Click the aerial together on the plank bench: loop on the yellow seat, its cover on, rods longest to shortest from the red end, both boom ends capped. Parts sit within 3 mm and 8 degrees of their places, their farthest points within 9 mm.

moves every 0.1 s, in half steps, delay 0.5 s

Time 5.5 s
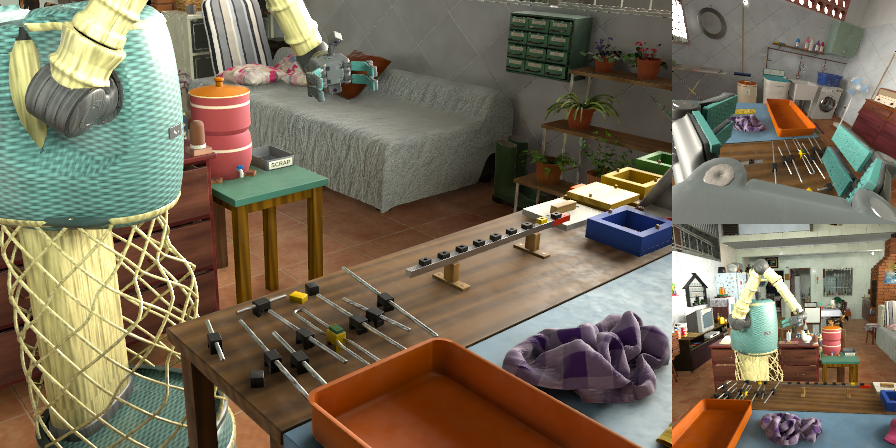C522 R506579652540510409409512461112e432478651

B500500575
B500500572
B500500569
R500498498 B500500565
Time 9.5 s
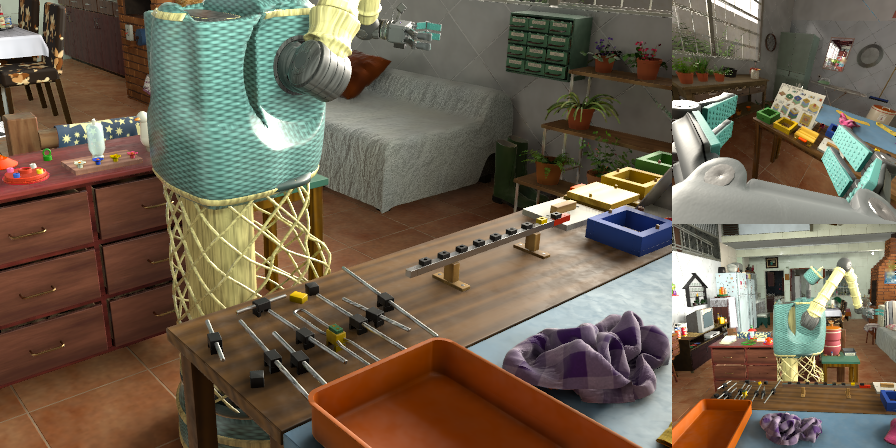C522 R578580837593510466464512407112e527478784

B501500496
B500500491
B499500484
B499500477
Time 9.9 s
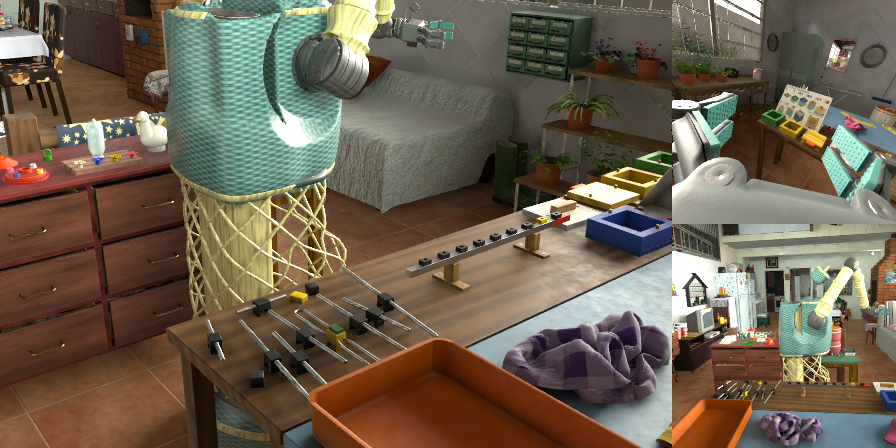C522 R586580843593511466464512407112e534478789

B500500470
R501498498 B500500465
B500500459
B500500454
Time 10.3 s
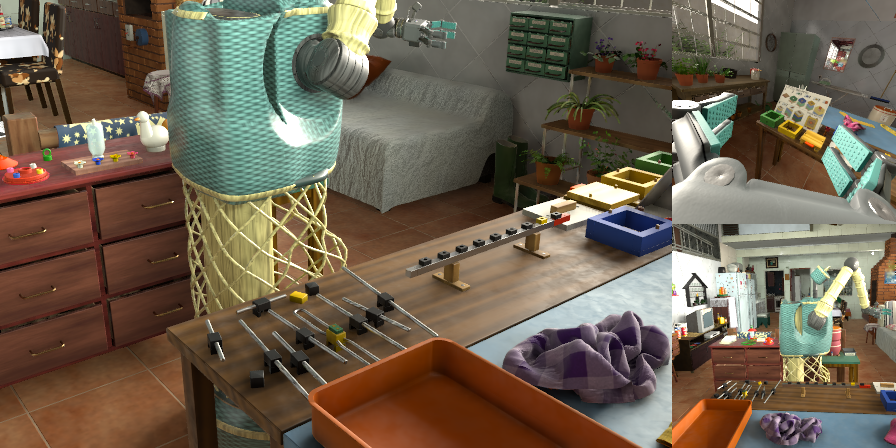C522 R588579840592510463462512408112e536478787

B500500448
B500500444
R501500498 B500500439
B500500434
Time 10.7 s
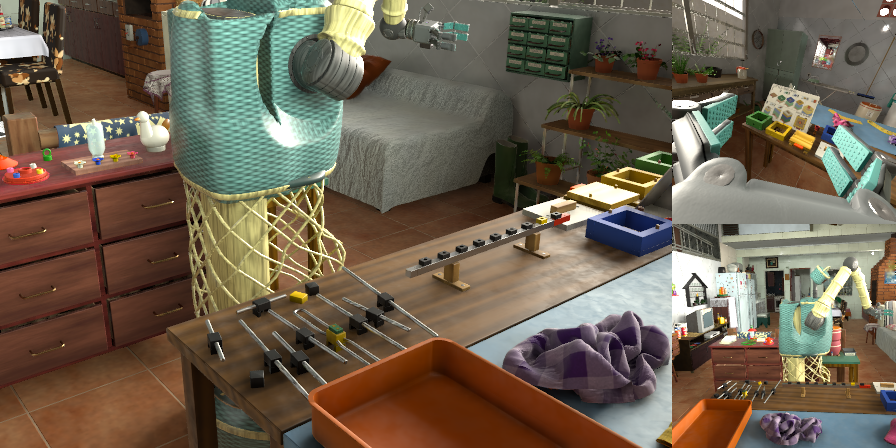C522 R596579825588510454453512413112e539478778

B500500431
B500500427
B500500424
B500500422
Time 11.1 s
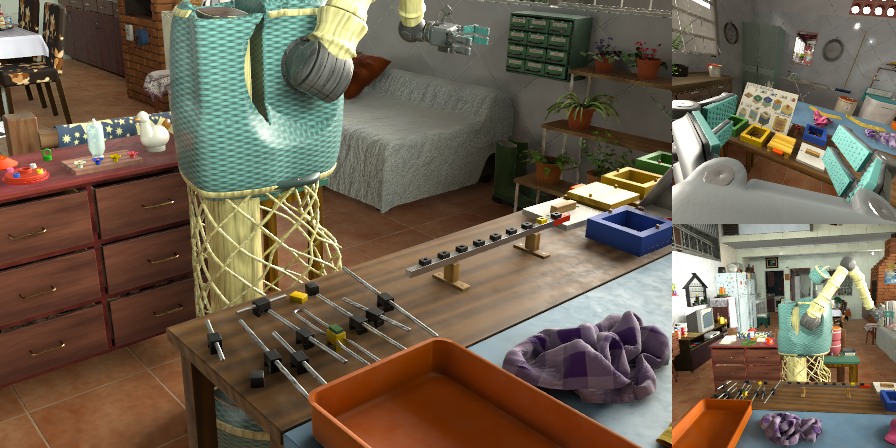C522 R604579803580510441440512421112e540478767

B500500420
B500500418
R498500500 B500500417
B500500417
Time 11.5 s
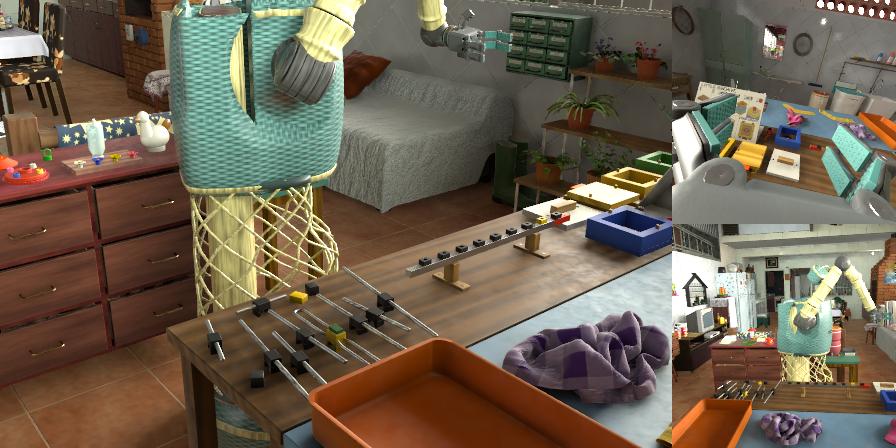C522 R610579764563510423423512438112e539478743

B500500417
B500500417
B500500418
B500500420
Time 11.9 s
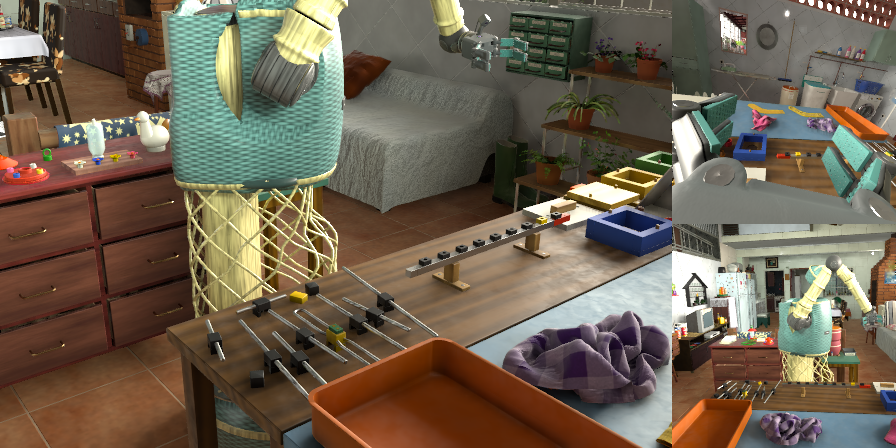C522 R607579729545510411411512456112e534478727

B500500422
B500500424
B500500427
B500500430
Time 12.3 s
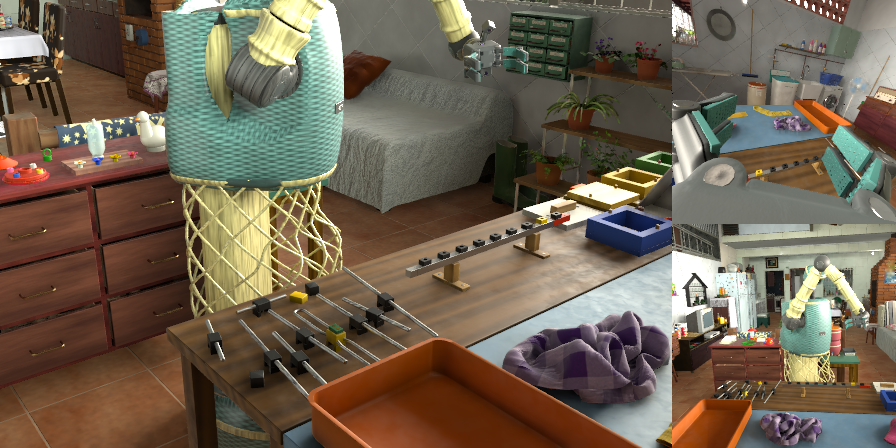C522 R594579690521510403403512481112e523478707

B500500434
B500500438
B500500443
B500500448
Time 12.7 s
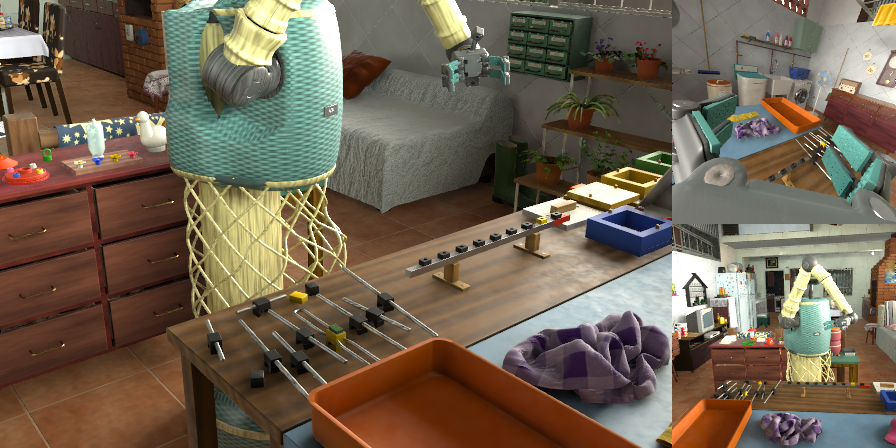C522 R573579659497510401401512504112e509478692

R502500501 B500500453
B500500458
B500500464
R501498503 B500500470
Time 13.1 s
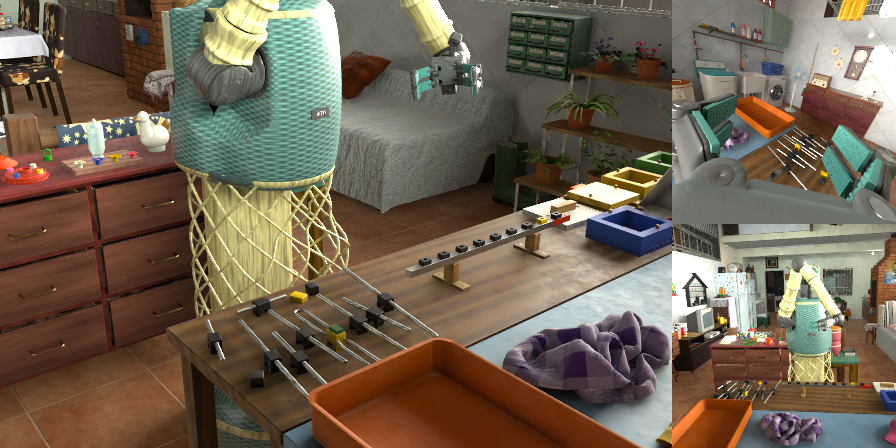C522 R551579636477510403404512524112e493478682

B500500476
R502500501 B500500483
R504500502 B500500489
hold
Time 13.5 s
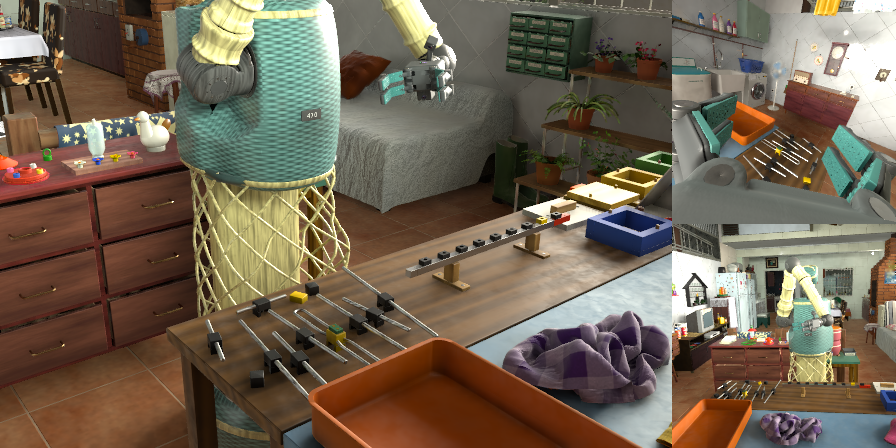C522 R531579623463510408408512538112e479478676

hold
hold
R500500500
R499502497502498501500
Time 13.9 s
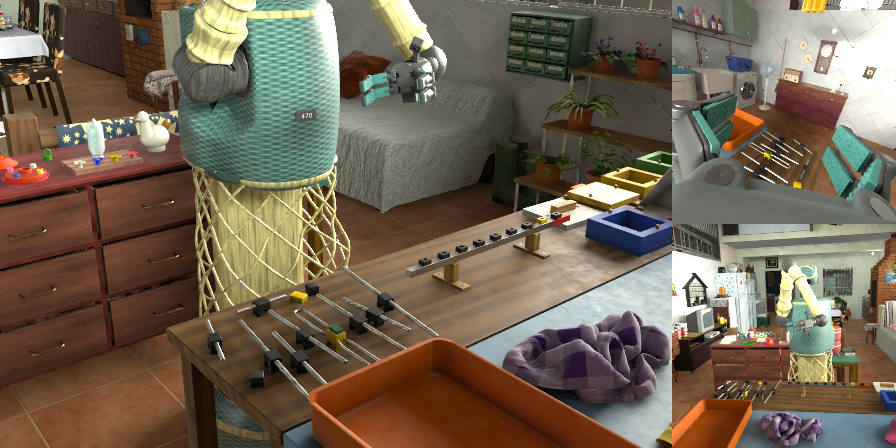C522 R523579619458510410411512543112e475478674

R500506491504496500500
R500510485508496501500
R497516477514492502500
R497520468519488502500
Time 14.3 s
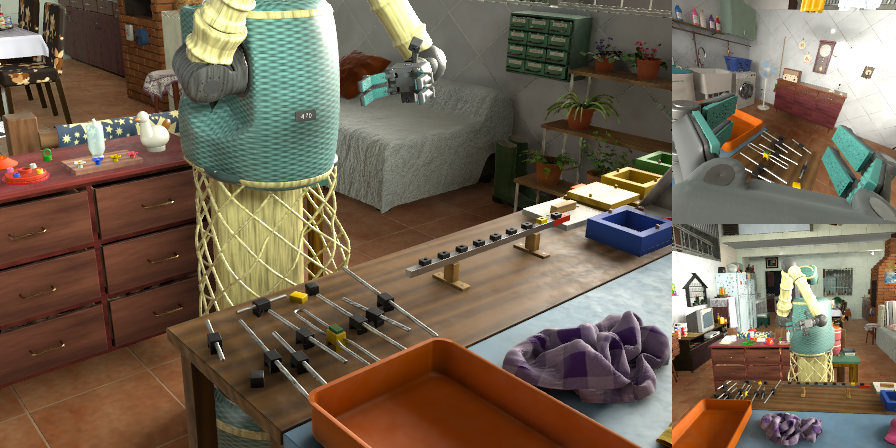C522 R523579619457510410411512544112e475478674

R496526461521486503500
R494532456525484502500
R494536454527480503500
R492536453525480502500
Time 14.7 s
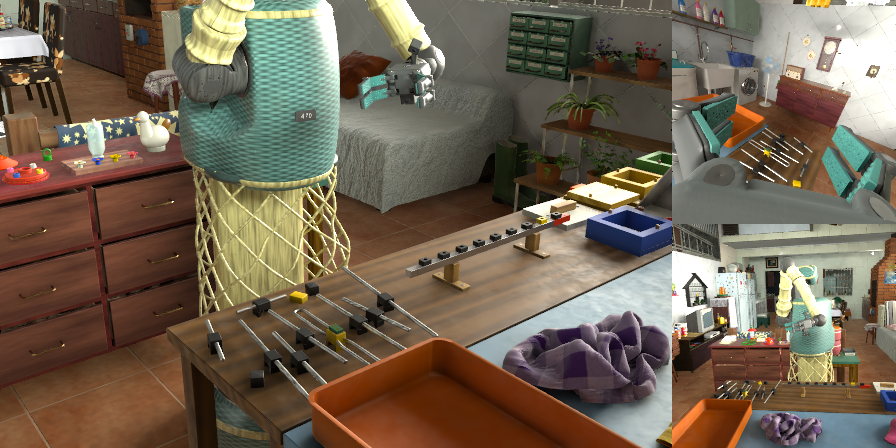C522 R523581616460514410409509542112e473478672

R490540454525478502500
R492542455526476501500
R489542456524476500500
R485544454522476501500
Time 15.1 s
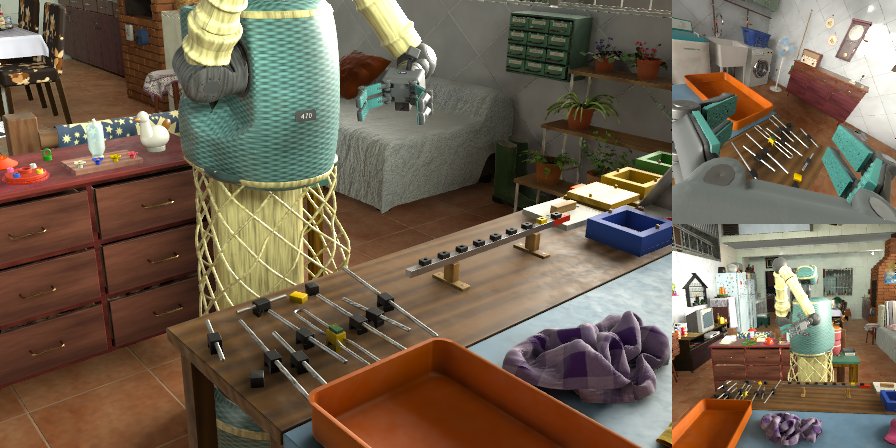C522 R523587607470530409405501532112e464478662

R483546455520474500500
R481546459520472500500
R477548459519472497500
R472550459517472497500
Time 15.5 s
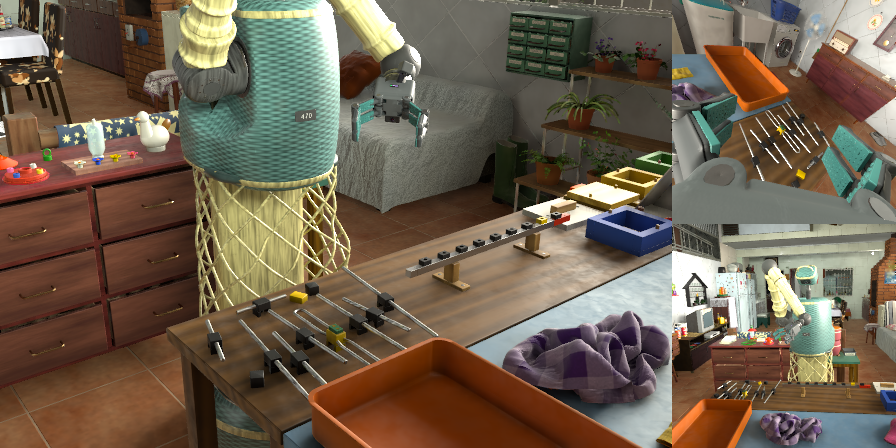C522 R520598596486548414401494513112e447481645

R466552459514470498500
R461554461512468497500
R455554463508468497500
R447554466504470495500
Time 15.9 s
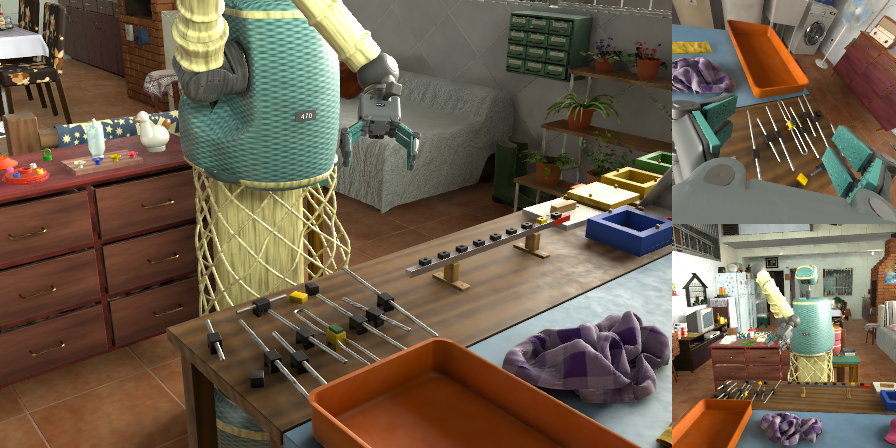C522 R517607587501559420400493494112e435485635

R441554470502470495500
R439552471500470496500
R441546476497474497500
R448538484496480498500
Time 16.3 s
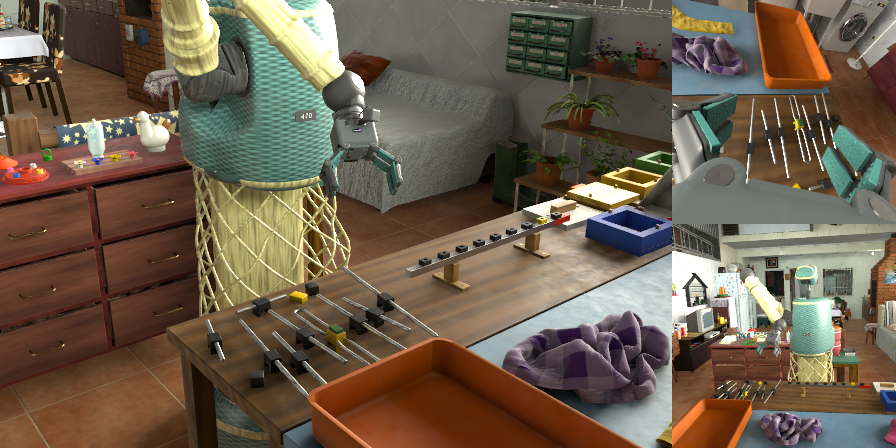C522 R508620577522567429405497468112e410496621

R461528489496486498500
R473518492496490498500
R485510495498494499500
R492504499e491504500
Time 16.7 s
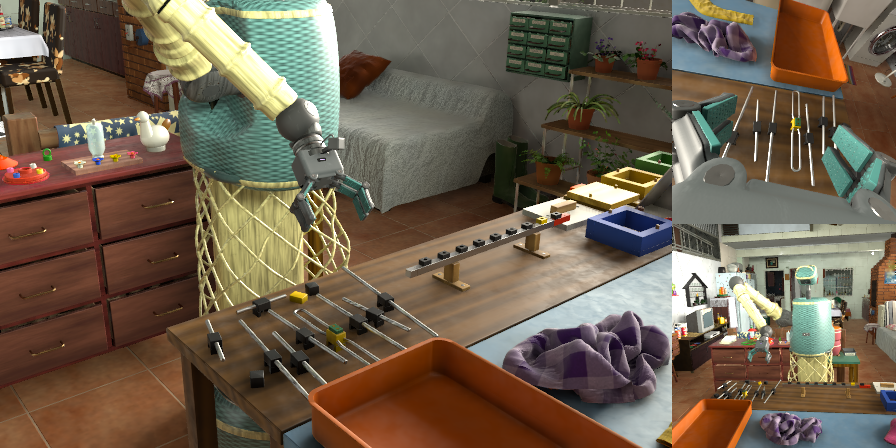C522 R496630571537567436414500450112e391507615

Re499498502
hold
hold
hold
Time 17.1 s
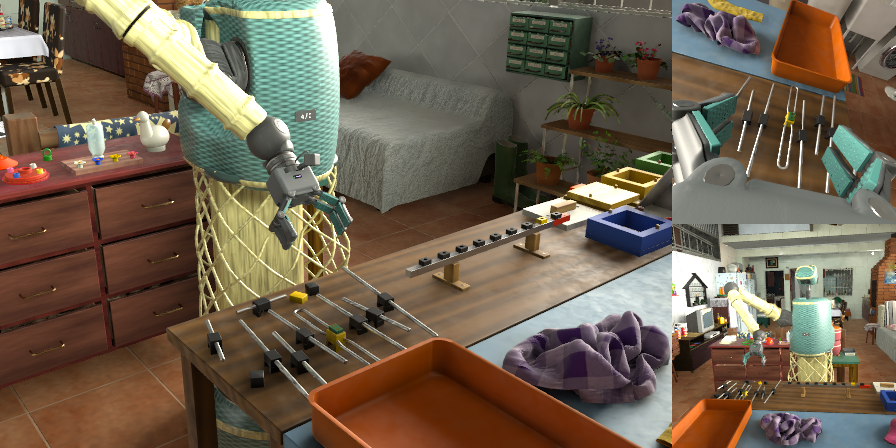C522 R488636569545565438419500441112e375517612

hold
hold
hold
R503502499500500500460
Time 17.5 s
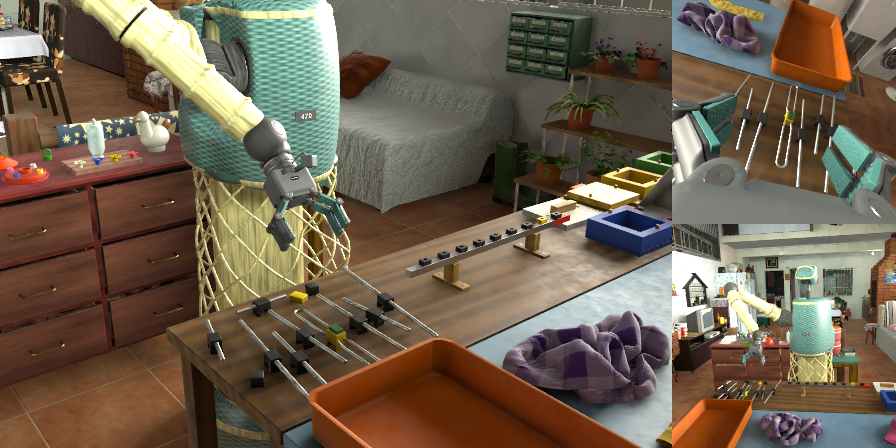C522 R488636569545565439419500441112e373517612

R504504495500500500460
R506510487500500500460
R508518477500500500460
R511528465500498500462
R515536456
R517540453e525532474
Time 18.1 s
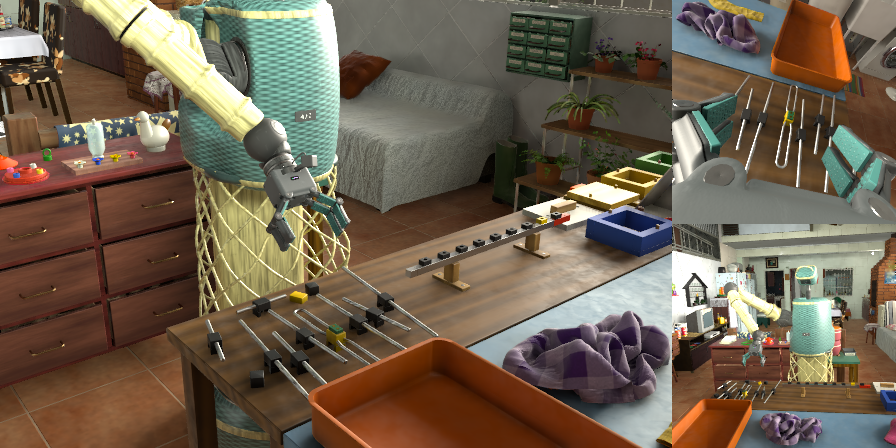C522 R488637569545565439419500441107e374518612

R516540450e527532475
R515538452e524534476
R515536456498498499500e521534477
R512530464e517528481
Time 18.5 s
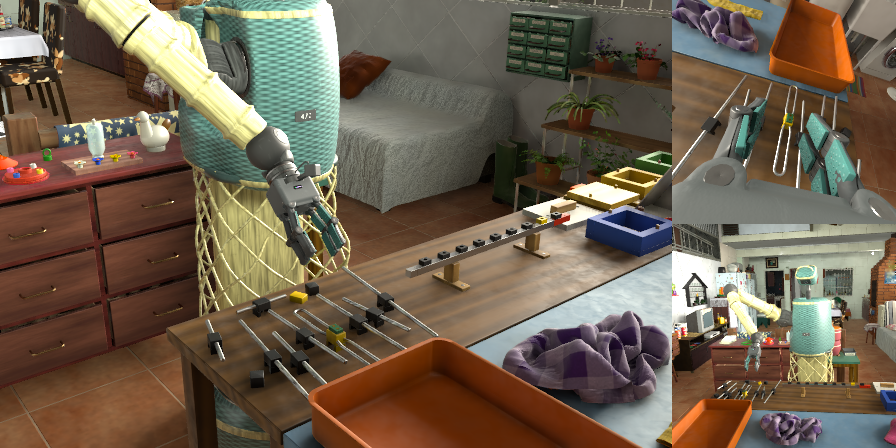C522 R490641562546565439420500440037e377523608

R510522474e510522487
R506512485500500500500e508514492
R504504495
R501500498
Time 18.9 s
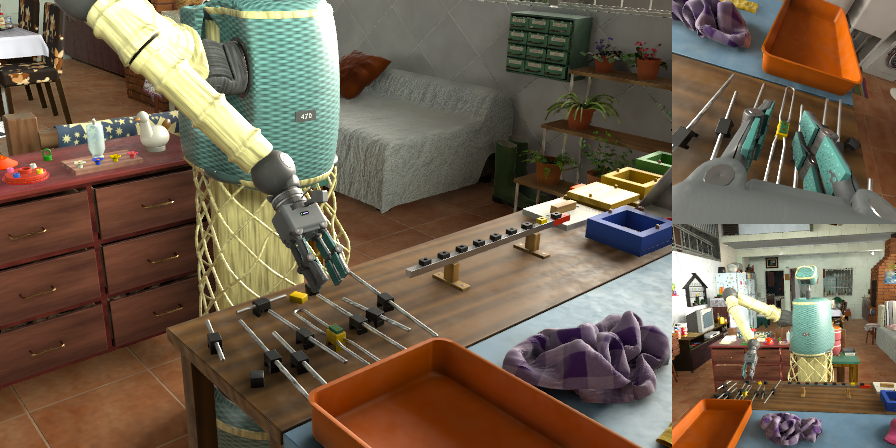C522 R494650551546565439420500440036e383530602

R500500500
hold
hold
hold
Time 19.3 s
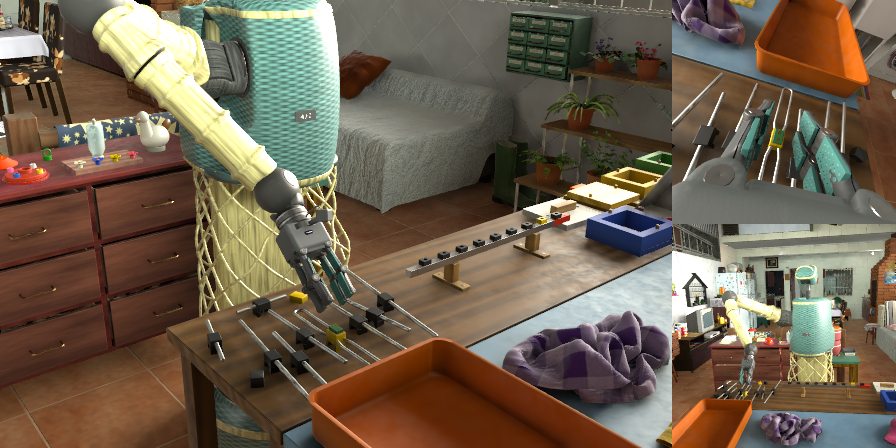C522 R496655546546565439420500439036e385533600

hold
R500502500500500500506
R501506498
R504516495
R506526492500498500500
R507532490
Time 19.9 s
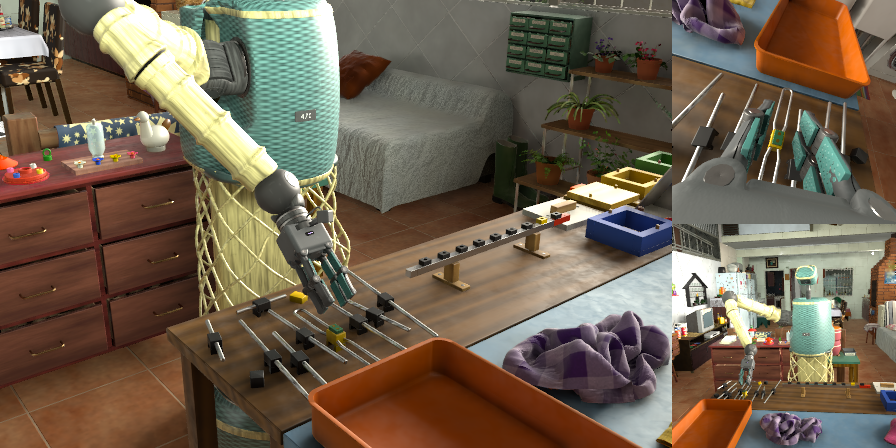C522 R496655546546565439420500439036e385533600

R508534488500498500500
R506532492
R503528497
R500522500
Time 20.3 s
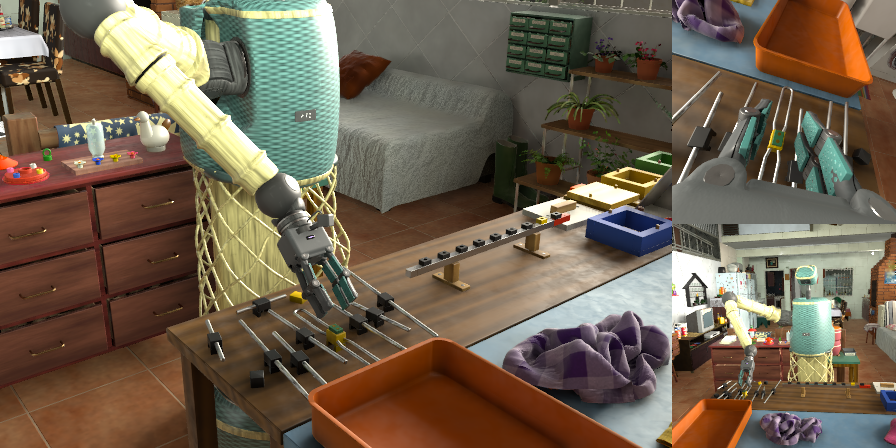C522 R496659545547565440421500439042e386536599

R500520500
R502512501
R502506501
hold
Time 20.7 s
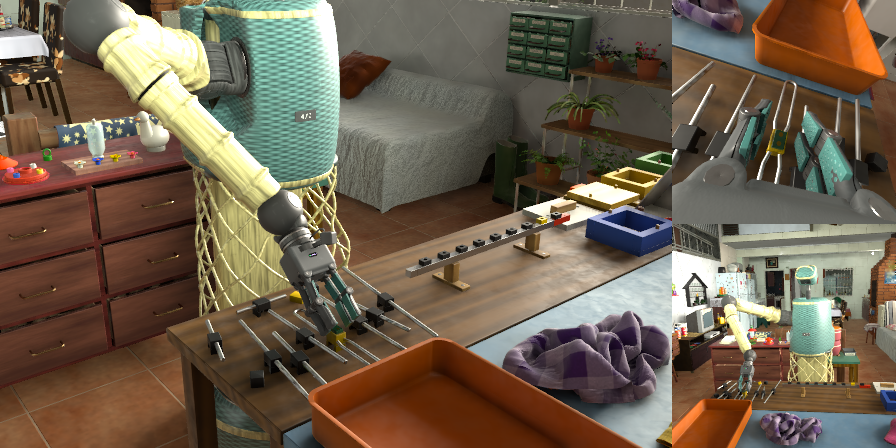C522 R497666543547565440421500438042e388543596

hold
hold
R501500503500500500467
hold
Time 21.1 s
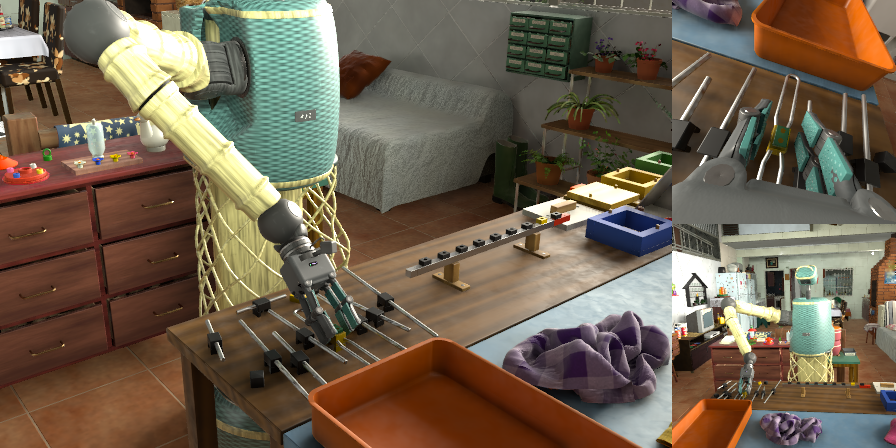C522 R497669543547565440421500438042e388545595

hold
hold
hold
hold
R500498500
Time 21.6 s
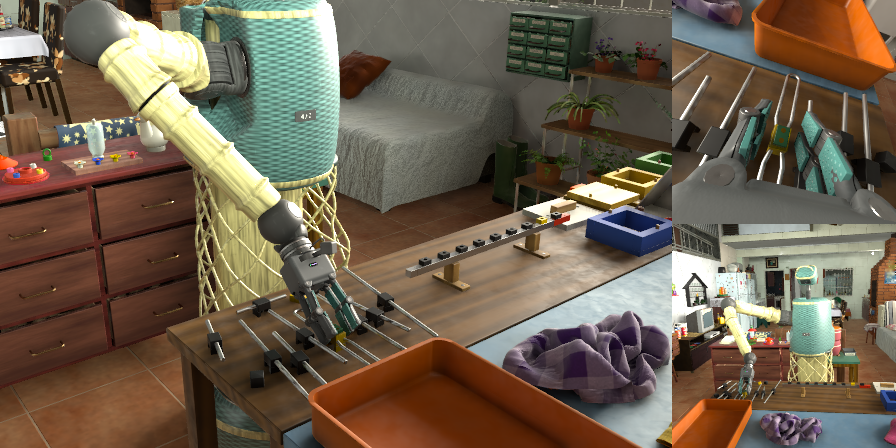C522 R498669543547565440421500438036e388546595

R500496500
R500490500
R502484501
R505474504
R509466509
R519460517e519460511
